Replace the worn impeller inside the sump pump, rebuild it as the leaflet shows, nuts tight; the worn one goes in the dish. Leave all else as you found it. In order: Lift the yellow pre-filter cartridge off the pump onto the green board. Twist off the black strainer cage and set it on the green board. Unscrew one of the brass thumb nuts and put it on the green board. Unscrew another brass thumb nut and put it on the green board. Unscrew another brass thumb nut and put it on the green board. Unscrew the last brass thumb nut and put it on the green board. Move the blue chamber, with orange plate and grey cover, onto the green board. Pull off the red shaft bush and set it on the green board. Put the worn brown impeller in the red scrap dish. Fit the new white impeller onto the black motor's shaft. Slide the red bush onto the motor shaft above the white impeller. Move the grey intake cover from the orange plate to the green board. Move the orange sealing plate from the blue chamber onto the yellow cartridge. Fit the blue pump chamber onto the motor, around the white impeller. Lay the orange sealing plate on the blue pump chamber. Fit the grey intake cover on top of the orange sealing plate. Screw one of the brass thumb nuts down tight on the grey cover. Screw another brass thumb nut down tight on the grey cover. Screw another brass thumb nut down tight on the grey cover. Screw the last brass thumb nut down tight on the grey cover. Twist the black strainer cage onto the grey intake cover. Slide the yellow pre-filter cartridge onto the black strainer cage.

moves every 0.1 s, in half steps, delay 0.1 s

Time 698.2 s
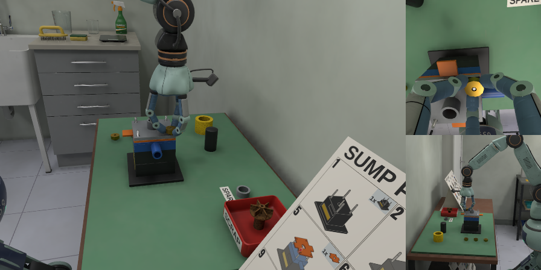C526 R487569403500600501456500410019t500484646i515509646m483508646e420455386

hold
hold
R502500496499500498500
hold
hold
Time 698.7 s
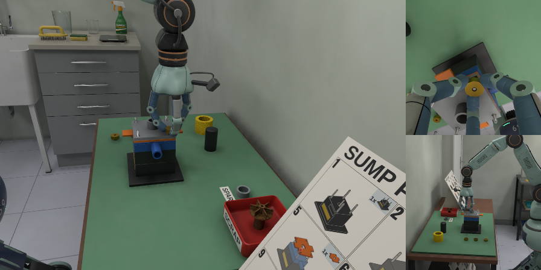C526 R487569403500600500431500427019t500484646i516509646m483509646e420455387

Rt500508496i490496495m510496495
Rt500503499i496499499m504499499
Rt500499500i501500500m499501500
Rt500497500i503502500m497502500
R501500497t500496500i504502500m497502500
Ri503502500
Ri501501500m499501500
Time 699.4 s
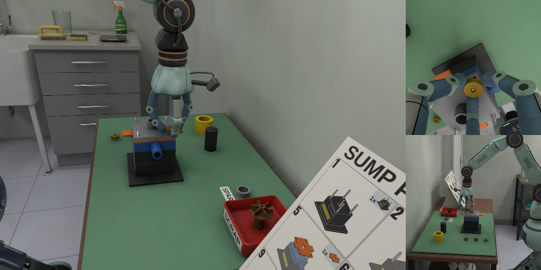C526 R487569403500600500431500427027t500480647i519511646m480511646e420455386

Rt500498500m501500500
Rt500498500i501500500m501500500
Rt500498500
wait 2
R500476500
R498454504500496500500t500496500i503502500m497502500
R488452518500482500500
